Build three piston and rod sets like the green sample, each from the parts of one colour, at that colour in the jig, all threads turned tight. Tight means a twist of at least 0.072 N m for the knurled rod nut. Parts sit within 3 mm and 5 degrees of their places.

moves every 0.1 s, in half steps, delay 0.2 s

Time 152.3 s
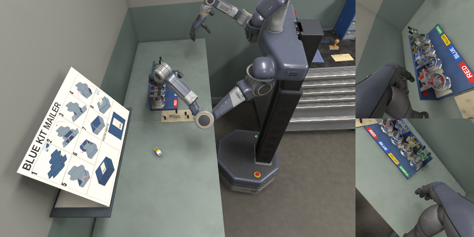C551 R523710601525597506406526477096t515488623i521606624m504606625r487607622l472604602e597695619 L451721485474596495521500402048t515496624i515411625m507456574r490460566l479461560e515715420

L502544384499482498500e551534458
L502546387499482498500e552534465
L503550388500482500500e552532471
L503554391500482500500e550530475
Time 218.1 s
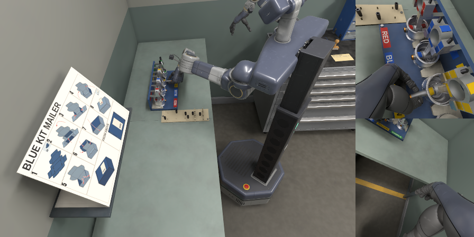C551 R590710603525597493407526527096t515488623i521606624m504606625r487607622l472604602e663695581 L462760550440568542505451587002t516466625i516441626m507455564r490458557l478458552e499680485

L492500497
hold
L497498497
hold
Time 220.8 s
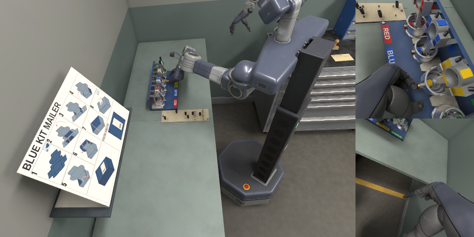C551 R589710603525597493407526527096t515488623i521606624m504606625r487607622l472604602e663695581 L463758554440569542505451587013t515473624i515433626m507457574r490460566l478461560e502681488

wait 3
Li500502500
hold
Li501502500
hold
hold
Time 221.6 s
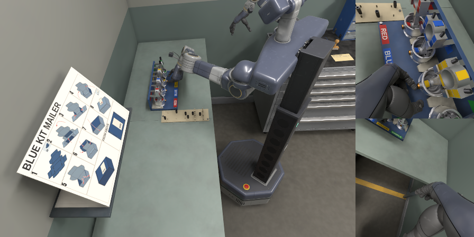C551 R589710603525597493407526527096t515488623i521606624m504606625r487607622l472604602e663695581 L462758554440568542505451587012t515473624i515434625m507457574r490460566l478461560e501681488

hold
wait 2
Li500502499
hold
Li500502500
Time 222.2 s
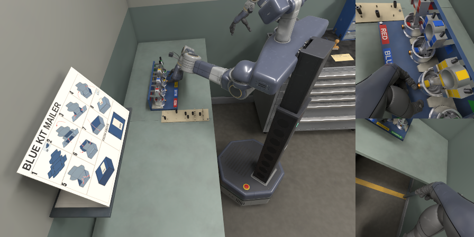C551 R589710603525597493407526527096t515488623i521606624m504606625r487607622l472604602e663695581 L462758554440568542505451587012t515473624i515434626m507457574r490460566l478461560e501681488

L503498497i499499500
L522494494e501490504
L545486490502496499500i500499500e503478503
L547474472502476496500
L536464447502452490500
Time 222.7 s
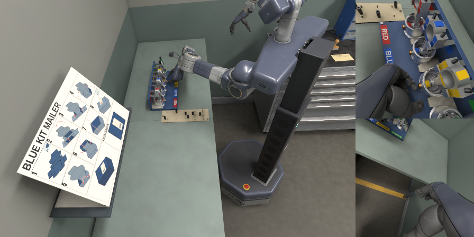C551 R589710603525597493407526527096t515488623i521606624m504606625r487607622l472604602e663695581 L464757554440568542505451587012t515473624i515435625m507457574r490460566l478461560e501680488

L523460432504440486500
L515462429504436486500
L513462430501436486500e483486475
L512462431502434485500e481486472
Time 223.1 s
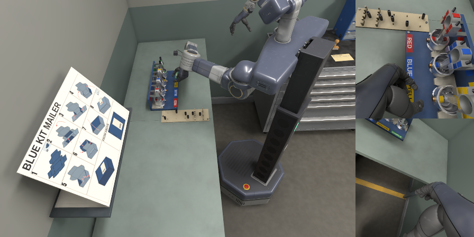C551 R590710603525597493407526527096t515488623i521606624m504606625r487607622l472604602e663695581 L471752546435571528482450585012t515473624i515435625m507457574r490460566l478461560e499675485

L512460431505434488500e474486459
L512460429505436488500e471484448
L511460427505436488500
L509462428505436488500
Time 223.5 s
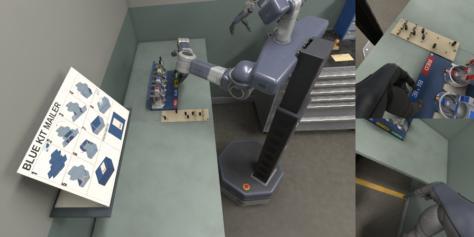C551 R589710603525597493407526527096t515488623i521606624m504606625r487607622l472604602e663695581 L475743529438578494435453560012t515473624i515435625m507457574r490460566l478461560e494672478

L509462428508436491500e471488422
L509462428509436492500e475484413
L511462427510436494500e481478402
L511462427512436495500e487480394
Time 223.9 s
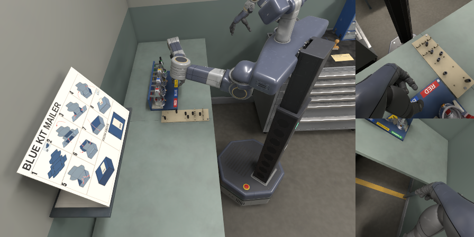C551 R589710603525597493407526527096t515488623i521606624m504606625r487607622l472604602e663695581 L477734512453584472412457520012t515473624i515435625m507457574r490460566l478461560e487669462

L511464427513436497500e496480389
L511464427511436498500e502502381
L509462426511436501500e508528379
L511464427511438504500e519524382
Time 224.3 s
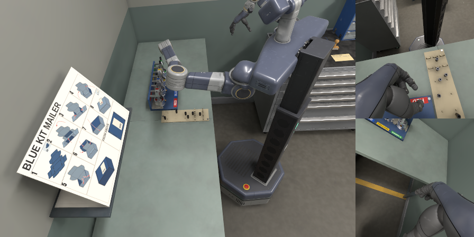C551 R589710603525597493407526527096t515488623i521606624m504606625r487607622l472604602e663695581 L480726497473588461412461472012t515473624i515435625m507457574r490460566l478461560e484664438

L508476451507458502500
L504490480503484500500
hold
hold
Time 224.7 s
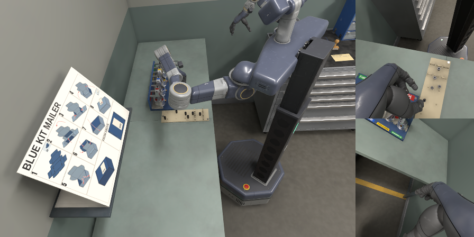C551 R589709602525597493407526527096t515488623i521606624m504606625r487607622l472604602e663695582 L483719482489591461432464436012t515473624i515435625m507457574r490460566l478461560e487667415

hold
hold
hold
L502498496
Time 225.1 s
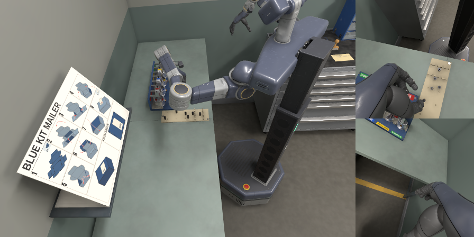C551 R589710603525597493407526527096t515488623i521606624m504606625r487607622l472604602e662695582 L483719483489591461433464435012t515473624i515435625m507457574r490460566l478461560e488667414

hold
hold
hold
L499500496501496502500
L496498490500486503500e502510487
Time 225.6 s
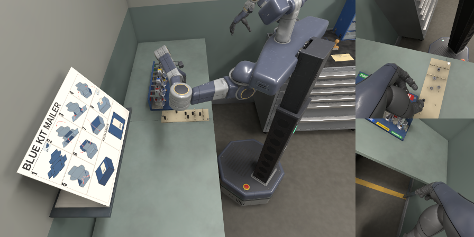C551 R589710603525597493407526527096t515488623i521606624m504606625r487607622l472604602e663695582 L483719482489591461432464436012t515473624i515435625m507457574r490460566l478461560e488667414

L490494482501472507500e506518476
L480490475502456511500e509532465
L473488466503442513500e516538454
L466484461505430514500e522546446
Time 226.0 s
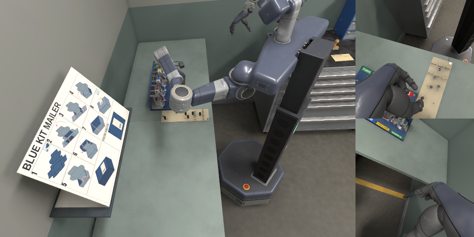C551 R589710603525597493407526527096t515488623i521606624m504606625r487607622l472604602e663695581 L482719481491591460441463428012t515473624i515435625m507457574r490460566l478461560e489669411

L463478458509422516500e528548444
Re498502501 L462474456513422515500e532546448
L463474455515428514500e533544453
L470474460514438509500e528534465
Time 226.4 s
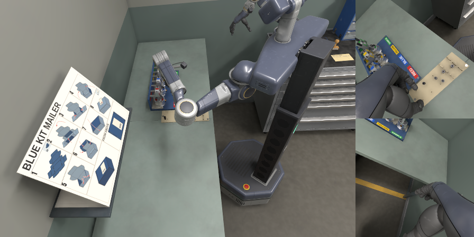C551 R589710603525597493407526527096t515488623i521606624m504606625r487607622l472604602e663695581 L475715473502592462488462408012t515473624i515435625m507457574r490460566l478461560e493678399

L478480469511452506500e520524477
L487488482507472505500e512512487
L496494493e503506497
L502498499500498500500e500500500
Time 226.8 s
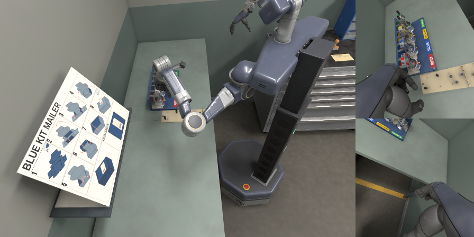C551 R589710602525597493407526527096t515488623i521606624m504606625r487607622l472604602e663695581 L468710465510596475534473410012t515473624i515435625m507457574r490460566l478461560e500686391

hold
hold
hold
hold
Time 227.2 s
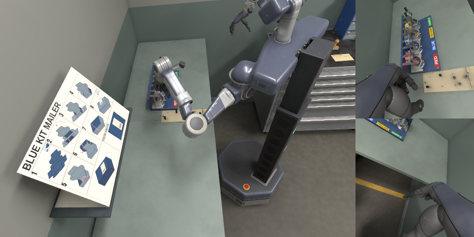C551 R589710603525597493407526527096t515488623i521606624m504606625r487607622l472604602e662695581 L467710464511597476539474412012t515473624i515435625m507457574r490460566l478461560e500687390

hold
L503500500
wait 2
L502498499
hold
Rm500499500
Ri498500500m500485500r500492501l500499501
Ri496500500m500453485r500462496l502480507
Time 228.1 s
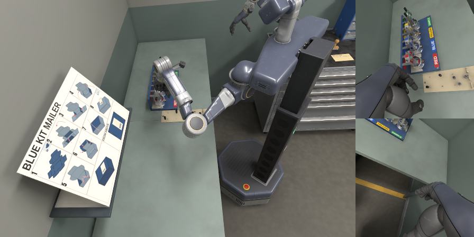C551 R589710603525597493407526527096t515488623i521606624m504606625r487607622l472604602e663695581 L467710464511597476539474412012t515473624i515435625m507457574r490460566l478461560e500687390

Ri495500500m501445465r502437471l505448498
Rm502458453r502446450l507437471
Ri498500500m502482464r502473451l505458452
Rr501495472
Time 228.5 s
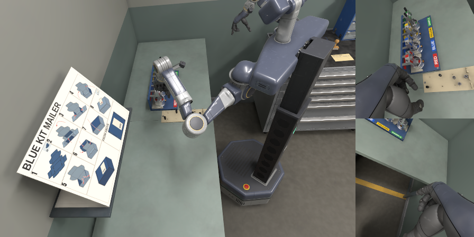C551 R589710603525597493407526527077t515488623i517605624m505554601r488553607l475566607e663695581 L467710464511597476539474412012t515473624i515435625m507457574r490460566l478461560e500687390

Rm501498494l500500482
hold
R488506492501500502500t500508501i500492501r500500499l501500498e501494502
R465520478501502504500t500512501i500489501e500488503
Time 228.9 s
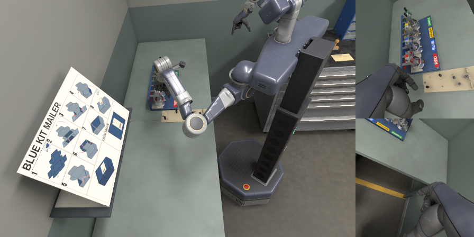C551 R589710603525597493407526527072t515488623i516605624m506544575r490540567l478538561e663695581 L467710464511597476539474412012t515473624i515435625m507457574r490460566l478461560e500687390

R442534463502502506500t500513501i500488501e485502508
R424546455502502509500t500513500i500487500e465520512
R414552450502502509500t500513500i500486500e457530514
R410552449504502510500t500513500i500487500e442540513
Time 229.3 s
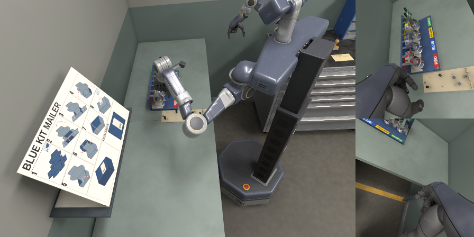C551 R580715597522597494407523529053t515500624i516593625m507543574r490540567l479539560e661694582 L467710464511597476539474412012t515473624i515435625m507457574r490460566l478461560e500687390

R410552446504502510500t500513500i500487500e437548510
R411552447504504510500t500511500i500488500e433538508
R411552447504504510500t500509500i500488500e434530507
R411554447504502510500t500508500i500496500e432528504
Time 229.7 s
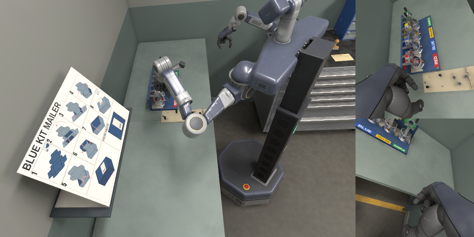C551 R559727586515599495406516531028t515516624i516576625m507543574r490540567l479539560e649702585 L467710464511597476539474412012t515473624i515435625m507457574r490460566l478461560e500687390

R410554449504502510500t500508500i499496500e429530498
R410552449504504510500t500502499i500496499r500500499e427528495
R413552449504504510500t501510497i502485496m500500498r500500498l500501498e426528491
R414554450504502510500t500502500i500497500m499500500r500501500l500500499e426528485
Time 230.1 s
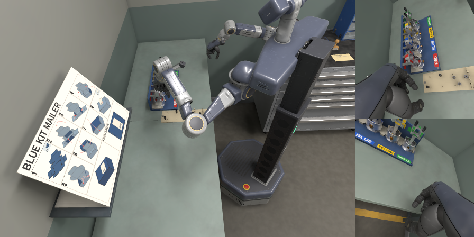C551 R539739575509600497406509533014t515526624i515568625m507543574r490540566l479539560e634709586 L467710464511597476539474412012t515473624i515435625m507457574r490460566l478461560e500687390

R421548455504502510500t501513497i501491497m500500498r500501498l500501498e432524483
R433540463502504509500t499497501i498507502m500500501r500500501l500500501e442518482
R458526476502502506500t499497501
R484510490i499507502
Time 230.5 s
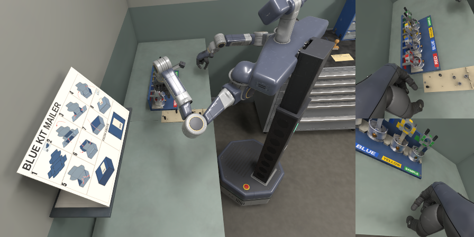C551 R520750565502600499406502535001t516534623i516558623m506543573r490541565l479539558e618714583 L467710464511597476539474412012t515473624i515435625m507457574r490460566l478461560e500687390

Rt500497501
hold
hold
R503500500
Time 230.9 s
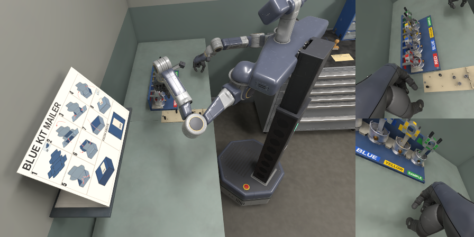C551 R515753562500600500406500535010t515529624i515565625m506543574r490540566l478539560e613715581 L467710464511597476539474412012t515473624i515435625m507457574r490460566l478461560e500687390

hold
B500500506
B500500517
B500500531
B500500542
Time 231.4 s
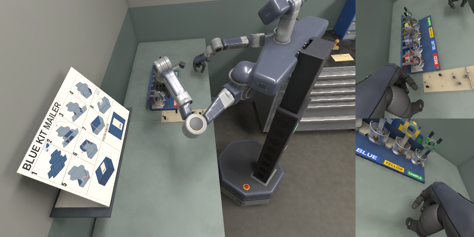C551 R515753562500600500406500535011t515528624i515565625m506543574r490540566l478539560e612716581 L467710464511597476539474412012t515473624i515435625m507457574r490460566l478461560e501687389

B500499552
B500499560
B500499567
B500500572
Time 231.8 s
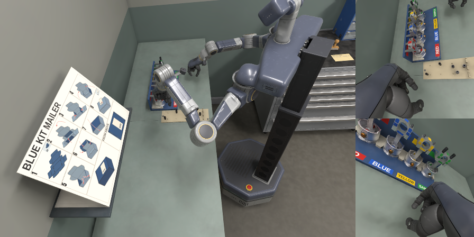C551 R504753550500600500403500523011t515528624i515565625m506543574r490540566l478539560e598716581 L468710446514597478550474417012t515473624i515435625m507457574r490460566l478461560e511687377

B500500575
B501499576
B501499575
B500500572
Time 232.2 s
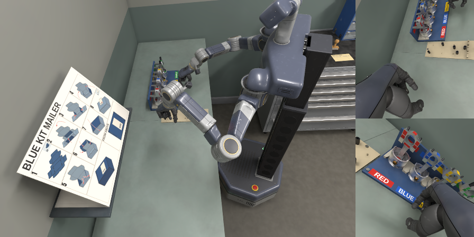C551 R488753526500600500400500502011t515528624i515565625m506543574r490540566l478539560e573716577 L476710417518597481566474430012t515473624i515435625m507457574r490460566l478461560e532687358

B500500566
B500499558
B500499549
B500500539
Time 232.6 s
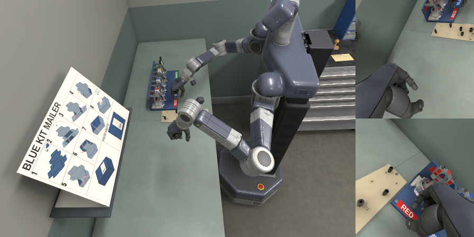C551 R477753499500600500402500480011t515528624i515565625m506543574r490540566l478539560e549716567 L489710390522597486580474446012t515473624i515435625m507457574r490460566l478461560e557687345

L501498504 B500500528
B500500515
hold
hold
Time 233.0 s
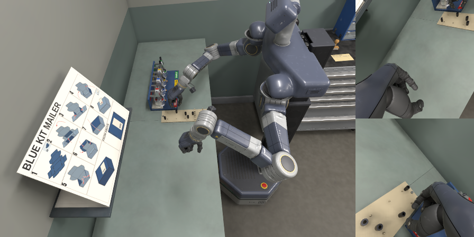C551 R474753482500600501405500468011t515528624i515565625m506543574r490540566l478539560e537716559 L499710376523597489586474457012t515473624i515435625m507457574r490460566l478461560e572687340

hold
hold
hold
R503510503
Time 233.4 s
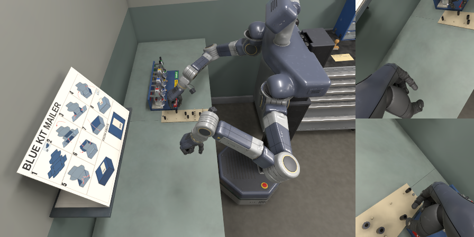C551 R474753481500600500406500467011t515528624i515565625m506543574r490540566l478539560e536716558 L500710375523597489587474457012t515473624i515435625m507457574r490460566l478461560e573687339

R500522506
R500516506500502500500
hold
hold
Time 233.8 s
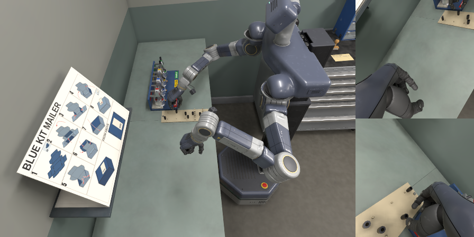C551 R474755482500600500406500467011t515528624i515565625m506543574r490540566l478539560e537717558 L500710375524597489587474457012t515473624i515435625m507457574r490460566l478461560e573687339

hold
hold
R503500503
R502500506
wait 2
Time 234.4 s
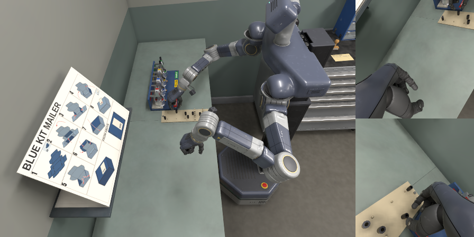C551 R474756482500600500405500468011t515528624i515565625m506543574r490540566l478539560e538717558 L500710375524597489587474457012t515473624i515435625m507457574r490460566l478461560e573687339

hold
R503514500
R503528500498498501500
R501534502
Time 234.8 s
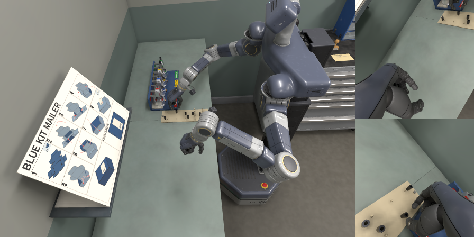C551 R474756482500600500405500468011t515528624i515565625m506543574r490540566l478539560e538717559 L500710375524597489587474457012t515473624i515435625m507457574r490460566l478461560e573687339

R501530502
R503518503
hold
hold
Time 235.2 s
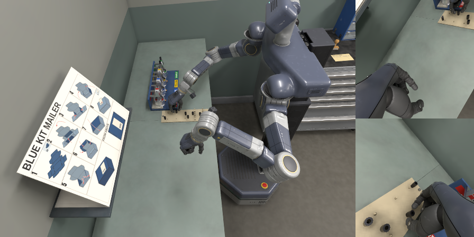C551 R474763482500600500406500467011t515528624i515565625m506543574r490540566l478539560e540721558 L500710375524597489587474457012t515473624i515435625m507457574r490460566l478461560e573687339

hold
Rt500505500i500496500
hold
Rt500505500
Rt500504500i500496500
Rt500504500i500496500
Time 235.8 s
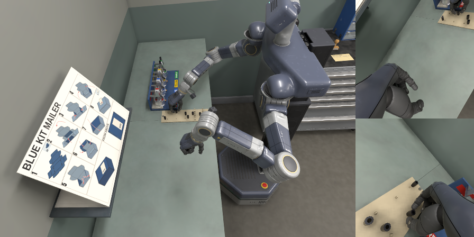C551 R474764482500600500406500467006t515531624i515562625m506543574r490540566l478539560e541721558 L500710375524597489587474457012t515473624i515435625m507457574r490460566l478461560e573687339

Rt500504500
Rt500502499
Rt501505498i501495498m500500497r500500497l500500498
Rl501500497
